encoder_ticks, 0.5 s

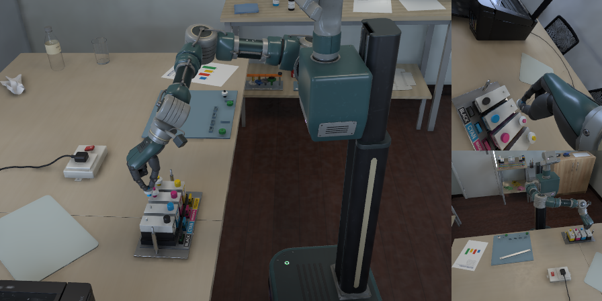R joints 101 4 -101 86 67 -64 69, 562 191 914, -1 -1 -100, 93 37 -1, 0, tips 14 35 124, 18 54 126, 6 45 63, -10 43 56, -22 42 51. Torso joints 602. Base. Camera 344 1278 1768, 0 -82 -57, -100 4 -5
3192,2094,897,3030,2808,1319,2837,0,14,35,124,18,54,126,6,45,63,-10,43,56,-22,42,51,602,0,0,2048

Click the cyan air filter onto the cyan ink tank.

3161,2084,874,3019,2773,1340,2855,0,18,51,119,19,39,120,6,45,63,-10,43,56,-21,42,51,602,0,0,2048
